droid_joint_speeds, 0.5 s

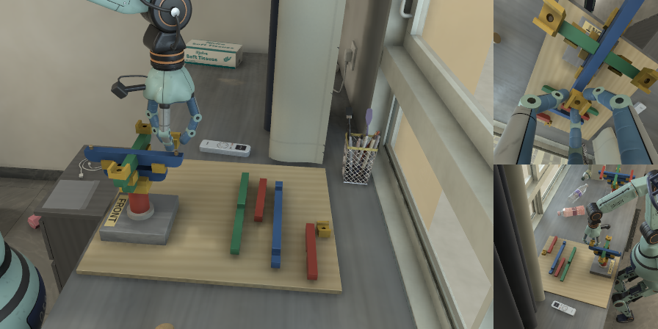R joints -13 -8 113 -3 65 -55, 335 69 1034, -1 -2 -100, 36 93 -2, 27, tips 0 -20 147, 19 11 147, -19 11 147. Torso joints 186. Base. Camera 253 -696 1466, 25 80 -54, 96 -28 3

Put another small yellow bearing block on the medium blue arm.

[0.02, 0.01, 0.01, 0.00, -0.02, -0.02, 0.92, 0.000, 0.000, 0.000, 0.000, 0.000, 0.000, 0.000, 0.000, 0.000, 0.000, 0.000, 0.000, 0.000]
